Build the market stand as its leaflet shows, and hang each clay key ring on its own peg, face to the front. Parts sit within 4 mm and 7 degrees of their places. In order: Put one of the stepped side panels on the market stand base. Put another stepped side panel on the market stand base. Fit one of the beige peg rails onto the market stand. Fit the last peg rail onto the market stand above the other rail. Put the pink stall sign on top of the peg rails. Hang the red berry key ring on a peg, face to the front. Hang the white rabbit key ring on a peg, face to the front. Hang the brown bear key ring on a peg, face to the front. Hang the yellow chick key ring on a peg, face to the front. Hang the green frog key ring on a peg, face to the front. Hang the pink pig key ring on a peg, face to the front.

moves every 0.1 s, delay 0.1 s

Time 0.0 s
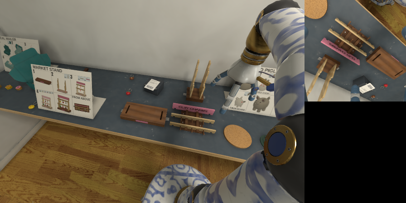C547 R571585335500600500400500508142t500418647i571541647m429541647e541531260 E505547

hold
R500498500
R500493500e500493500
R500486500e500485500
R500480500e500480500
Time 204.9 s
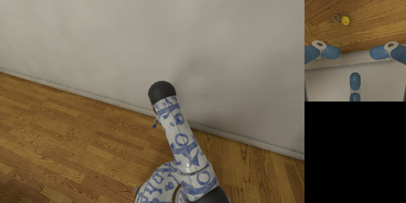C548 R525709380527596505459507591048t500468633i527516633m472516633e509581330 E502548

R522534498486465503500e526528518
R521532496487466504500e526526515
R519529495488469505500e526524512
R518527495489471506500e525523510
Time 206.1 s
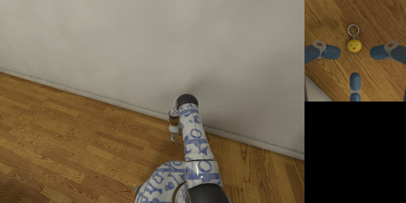C548 R546741374515598485401513489048t500468633i527516633m472516633e538609343 E502548

R502503499499496501500
hold
hold
R500501500501501501500
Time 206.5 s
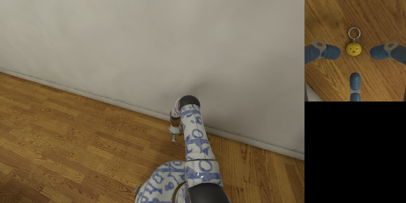C548 R548744373514598484403511480048t500468633i527516633m472516633e540611343 E502548

R499509501505501504500
R499518503509501508500
R499523504512502510500
R499524504512502510500
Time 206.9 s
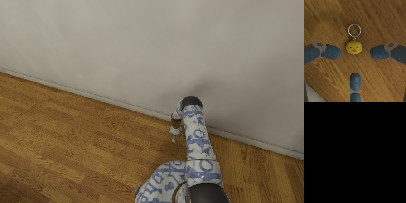C548 R548748374507599491402506482048t500468633i527516633m472516633e544612343 E502548

R499524503511502508500
R499524502509502507500
R499522502506501505500
R500517501
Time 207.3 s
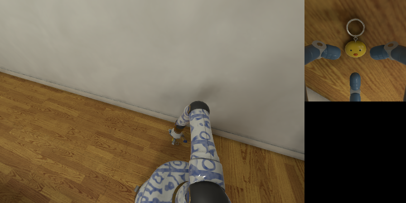C548 R547758375496600505401497485048t500468633i527516633m472516633e554620342 E502548

R500509500
R500503500
hold
hold
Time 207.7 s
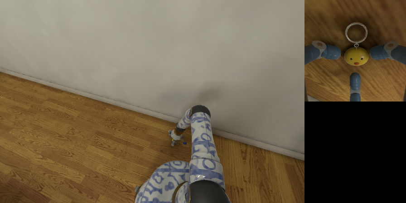C548 R547764376493599508401495485048t500468633i527516633m472516633e555625341 E502548

R500504498
R500508497
hold
R500502500
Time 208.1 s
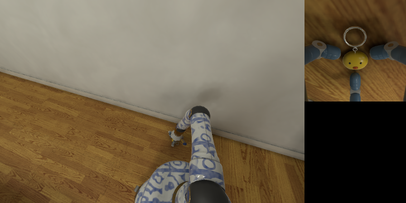C548 R547766375493599508401495485048t500468632i527516632m472516633e555627341 E502548

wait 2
Rt500504501i496497501m505497500
hold
R500502500500500500500
Rt500503500i496497500m504498500
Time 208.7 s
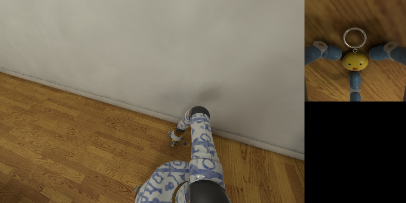C548 R547766375494599508401495485045t500470632i526516632m474515633e555627341 E502548

Rt500506500i496497500m504498500
Ri496497500m504498500
Ri496497500m504498500
Rt500500501i499499500m502499500
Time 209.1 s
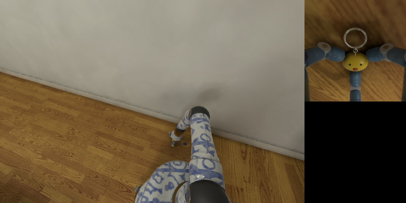C548 R547766375494599508401495485033t500475632i522513632m479512633e555627341 E502548

Rt500500499i498498499m503498498
hold
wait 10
R500490500
R500480500
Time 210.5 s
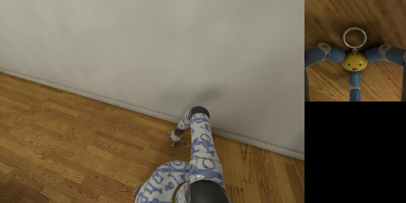C548 R547766375494599508401495485032t500475631i521512632m480511632e555627341 E502548

R500475500m502499499
R500475500
R500484500
hold
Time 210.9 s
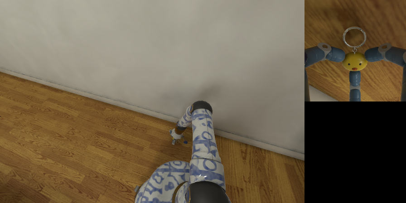C548 R547756375494599509401495485032t500475632i521512632m480511632e555617341 E502548

hold
hold
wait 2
R500498500
R500495500e499495500
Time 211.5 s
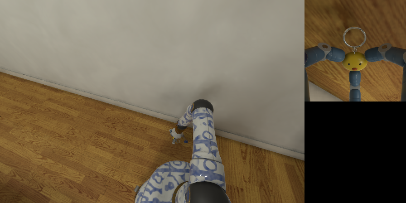C548 R547755375494599508401495485032t500475632i521512632m480511632e555616341 E502548

R500492500m501499499
R500489500e499490500
R500486500e498487501
R500483500e499483500
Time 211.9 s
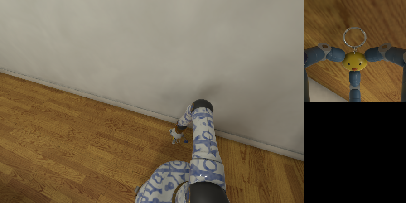C548 R547755375494599508401495485032t500475632i521512632m480511632e555616341 E502548

R500480500i498499499e501481500
R500479500e501480500
R500480500e500480500
R500479500e500479500
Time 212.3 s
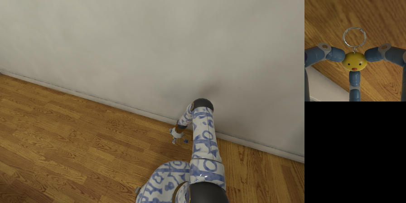C548 R547753375494599508401495485032t500475632i521511632m480511632e555614342 E502548

R500477500e500477500
R500477500e500477500
R500478500e500478500
R500478500e501479500
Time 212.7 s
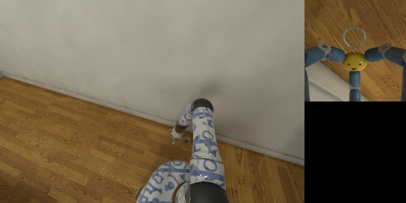C548 R547754375494599508401495485032t500475632i521511632m480511632e555614342 E502548

R500479500e500479500
R500478500e499477500
R500477500e500477500
R500477500e500477500
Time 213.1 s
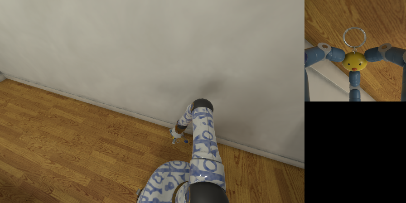C548 R547754375494599508401495485032t500475632i521511632m480511632e555615342 E502548

R500478500e500478500
R500477500e500477500
R500479500e500479500
R500479500e500479500
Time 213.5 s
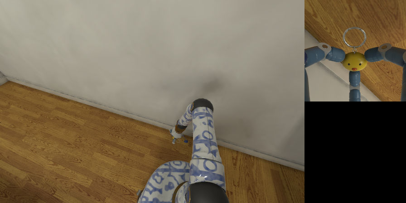C548 R547753375494599508401495485032t500475632i521511632m480511632e555614341 E502548

R500478500e500478500
R500476500e500476500
R500478500m501499500e501479500
R500480500e501481500
